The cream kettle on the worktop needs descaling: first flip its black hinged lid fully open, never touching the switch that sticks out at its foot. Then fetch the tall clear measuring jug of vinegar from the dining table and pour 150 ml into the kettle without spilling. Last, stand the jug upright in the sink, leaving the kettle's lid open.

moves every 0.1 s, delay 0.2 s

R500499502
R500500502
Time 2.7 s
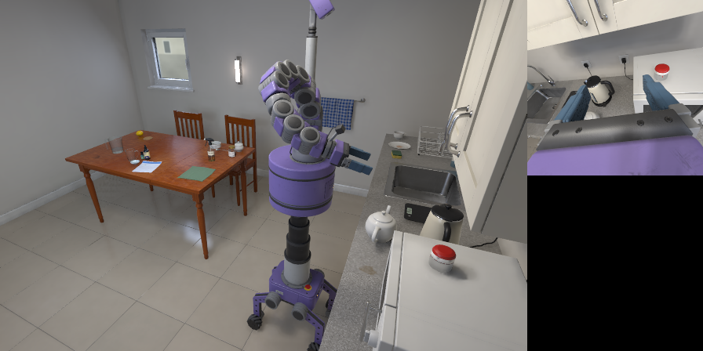C527 R589610478593531479476506403094e509553533

R500504502e500506499
R500510501e500513499
R501516501e500518499
R501521502e500522498
R500524502e499525498
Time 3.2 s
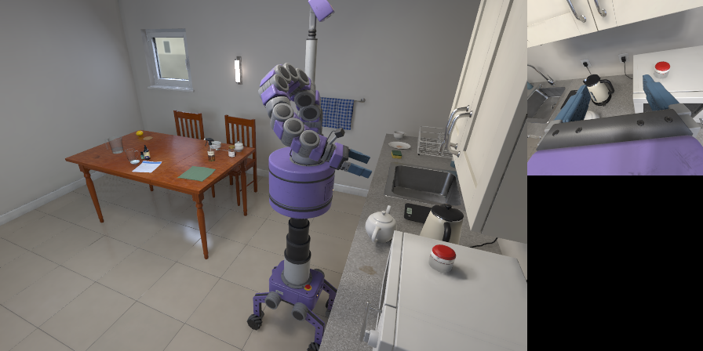C527 R589615478593531479476506403094e509558532

R499523501e499524498
R500520501e500521499
R500519502e500520499
R500518502e500519500
R500518501e500520499
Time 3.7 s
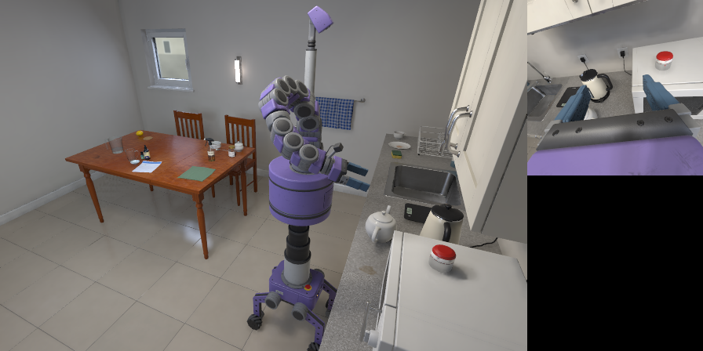C527 R589628478593531479476506403094e508571532

R500519501e500520499
R500518502e500519500
R500517502e500519500
R500517501e500519499
R500517501e500519499
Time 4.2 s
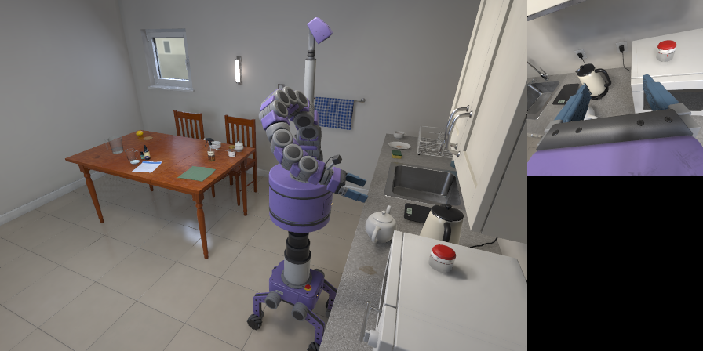C527 R589638478593531479476506403094e508582532

R500517502e500519500
R500519502e500520499
R500518501e500520499
R500515501e501518500
R500510502e502514502
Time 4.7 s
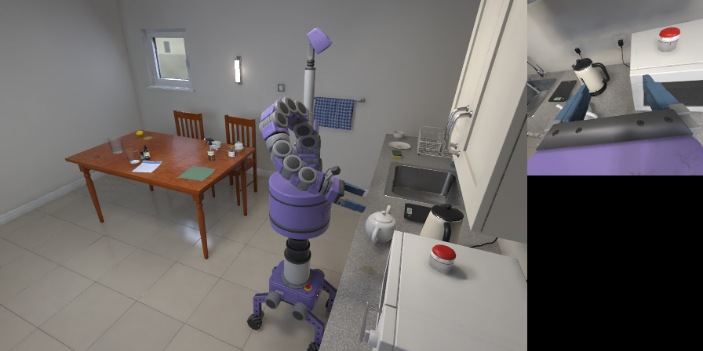C527 R589649478593531479476506403094e508592532

R500505502
hold
hold
hold
hold
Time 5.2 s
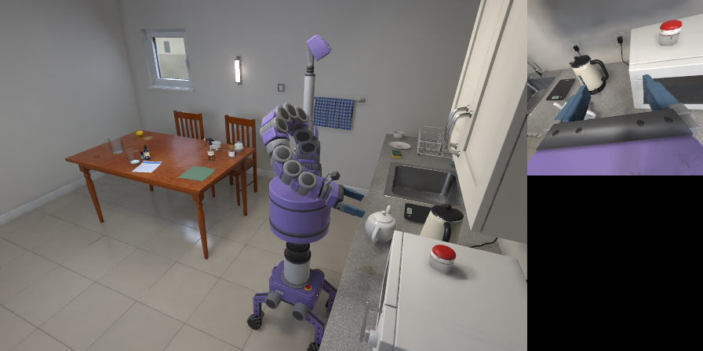C527 R589652478593531479476506403094e509596533

R509503507497495505497
R518507512494491511500
R521509514492490513500
R520509514492489512495
R519509514493489512500
R519509513493490513500
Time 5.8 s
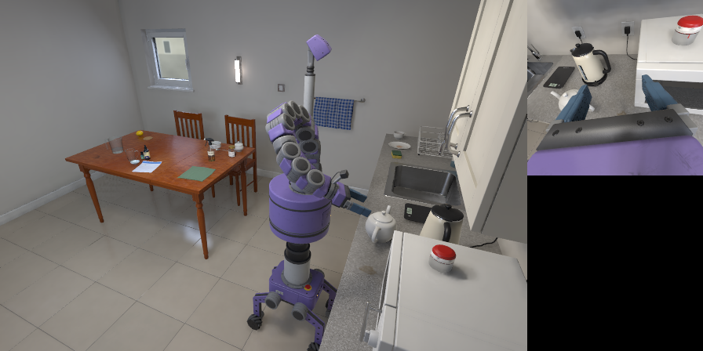C527 R596655482589543487489494401087e519590530

R519509513492490513500
R518508513492489512495
R518507513492489511500
R517506513491489511500
R517505512491489511500
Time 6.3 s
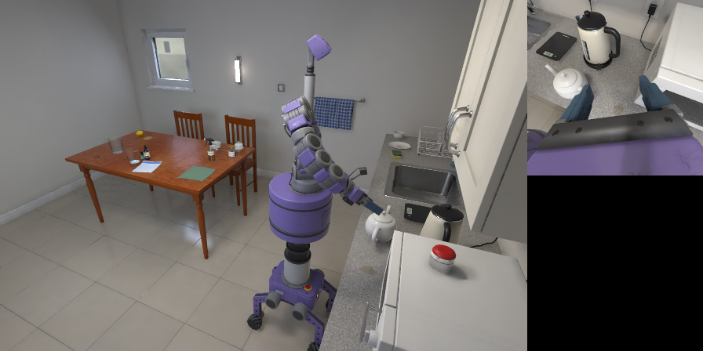C527 R607661488579562497512480403081e537582529

R516505511491489511495
R516505511490490510500
R516504511490490509500
R515503510490489509500
R514503510490488509495
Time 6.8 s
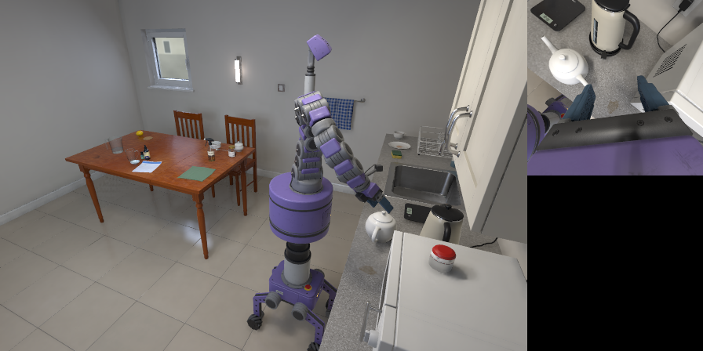C527 R616665494565576500537469412076e554576532

R514503510489488509500
R515502509489489508500
R515501509489489508500
R515500509489488508495
R515499509489488507500
